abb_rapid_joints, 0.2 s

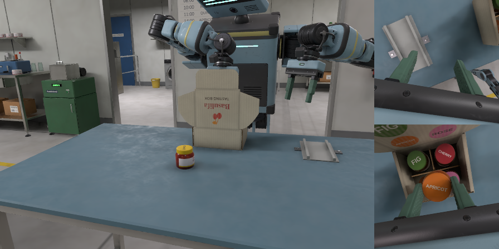R joints 127 12 -108 96 87 -72 84, 518 -10 152, 34 -1 -94, 0 -100 1, 48. L joints 97 53 -67 107 82 -89 17, 517 253 170, 23 -16 -96, -57 -82 0, 66. Torso joints 467. Base. Camera 1516 198 355, -91 -31 -28, -31 95 -3
T_ROB_R: MoveAbsJ [127.0,12.2,-108.3,95.6,86.6,-72.3,83.8], vmax, fine, tool0;
T_ROB_R: g_MoveTo 47.7;
T_ROB_L: MoveAbsJ [97.1,53.0,-67.3,106.6,82.3,-89.2,16.7], vmax, fine, tool0;
T_ROB_L: g_MoveTo 65.6;
Set_torso [466.7];
Set_base [0.0,0.0,0.0];

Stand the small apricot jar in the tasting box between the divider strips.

T_ROB_R: MoveAbsJ [127.0,7.2,-107.4,93.4,86.9,-72.7,85.9], vmax, fine, tool0;
T_ROB_R: g_MoveTo 37.7;
T_ROB_L: MoveAbsJ [97.2,53.0,-67.2,106.7,82.3,-89.3,16.8], vmax, fine, tool0;
Set_base [0.0,-0.1,0.0];
